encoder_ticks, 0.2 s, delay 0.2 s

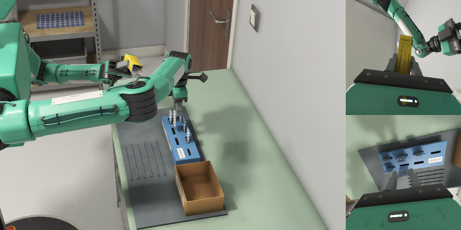R joints 96 4 -107 69 -78 76 62, 654 62 145, 0 1 -100, 2 -100 -1, 34. L joints 8 39 -22 122 -4 29 87, 503 142 307, 37 -71 59, 90 13 -41, 36. Torso joints 677. Base. Camera 352 -1312 1214, 16 77 -61, 98 -19 2
3142,2090,833,2836,1160,2913,2756,34,2136,2492,1795,3431,2003,2374,3040,36,677,0,0,2048

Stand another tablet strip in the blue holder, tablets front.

3127,2090,825,2837,1149,2899,2758,32,2136,2492,1795,3431,2003,2374,3040,31,677,0,0,2048
